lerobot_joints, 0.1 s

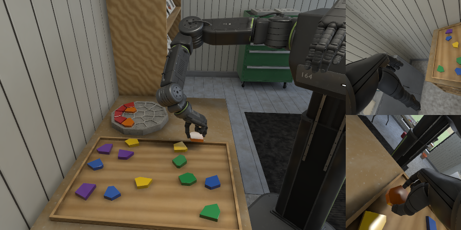R joints 92 59 -121 95 123 -77 -123, 393 -297 71, 0 1 -100, -83 56 0, 29, tips 12 11 105, 12 67 105, 6 38 53, -9 36 47, -18 35 43. L joints 155 30 -114 122 106 -70 85, 409 43 439, 0 0 -100, -100 0 0, 81, tips 13 10 103, 18 -89 104, 3 -90 105, -11 -90 102, -24 -88 86. Torso joints 769. Base. Camera 925 204 586, -55 -66 -51, -76 65 -1
{"right_j1.pos": 91.6, "right_j2.pos": 59.0, "right_j3.pos": -121.1, "right_j4.pos": 95.1, "right_j5.pos": 123.2, "right_j6.pos": -76.9, "right_j7.pos": -123.2, "right_grip.pos": 36, "right_thumb_x.pos": 12.5, "right_thumb_y.pos": 11.1, "right_thumb_z.pos": 104.6, "right_index_x.pos": 12.0, "right_index_y.pos": 66.6, "right_index_z.pos": 105.5, "right_middle_x.pos": 5.6, "right_middle_y.pos": 38.1, "right_middle_z.pos": 52.7, "right_ring_x.pos": -8.6, "right_ring_y.pos": 35.6, "right_ring_z.pos": 47.1, "right_little_x.pos": -18.2, "right_little_y.pos": 35.0, "right_little_z.pos": 42.6, "left_j1.pos": 154.5, "left_j2.pos": 29.9, "left_j3.pos": -113.5, "left_j4.pos": 122.0, "left_j5.pos": 105.8, "left_j6.pos": -70.2, "left_j7.pos": 84.8, "left_grip.pos": 100, "left_thumb_x.pos": 12.6, "left_thumb_y.pos": 10.4, "left_thumb_z.pos": 103.3, "left_index_x.pos": 17.7, "left_index_y.pos": -89.0, "left_index_z.pos": 104.3, "left_middle_x.pos": 3.3, "left_middle_y.pos": -89.5, "left_middle_z.pos": 105.2, "left_ring_x.pos": -10.5, "left_ring_y.pos": -90.1, "left_ring_z.pos": 102.1, "left_little_x.pos": -23.7, "left_little_y.pos": -87.9, "left_little_z.pos": 85.7, "t1.pos": 768.9, "forward.pos": 0.0, "left.pos": 0.0, "turn_left.pos": 0.0}

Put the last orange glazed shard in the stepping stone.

{"right_j1.pos": 91.0, "right_j2.pos": 67.0, "right_j3.pos": -119.4, "right_j4.pos": 91.4, "right_j5.pos": 127.6, "right_j6.pos": -73.2, "right_j7.pos": -115.5, "right_grip.pos": 17, "right_thumb_x.pos": 13.3, "right_thumb_y.pos": 25.5, "right_thumb_z.pos": 102.5, "right_index_x.pos": 13.6, "right_index_y.pos": 51.7, "right_index_z.pos": 103.5, "right_middle_x.pos": 5.7, "right_middle_y.pos": 37.3, "right_middle_z.pos": 52.8, "right_ring_x.pos": -8.9, "right_ring_y.pos": 35.7, "right_ring_z.pos": 46.9, "right_little_x.pos": -17.9, "right_little_y.pos": 35.0, "right_little_z.pos": 42.4, "left_j1.pos": 154.5, "left_j2.pos": 29.9, "left_j3.pos": -113.5, "left_j4.pos": 122.0, "left_j5.pos": 105.8, "left_j6.pos": -70.2, "left_j7.pos": 84.7, "left_grip.pos": 100, "left_thumb_x.pos": 12.6, "left_thumb_y.pos": 10.4, "left_thumb_z.pos": 103.3, "left_index_x.pos": 17.7, "left_index_y.pos": -89.0, "left_index_z.pos": 104.3, "left_middle_x.pos": 3.3, "left_middle_y.pos": -89.5, "left_middle_z.pos": 105.2, "left_ring_x.pos": -10.5, "left_ring_y.pos": -90.1, "left_ring_z.pos": 102.1, "left_little_x.pos": -23.7, "left_little_y.pos": -87.9, "left_little_z.pos": 85.7, "t1.pos": 768.8, "forward.pos": -0.1, "left.pos": 0.2, "turn_left.pos": 0.0}
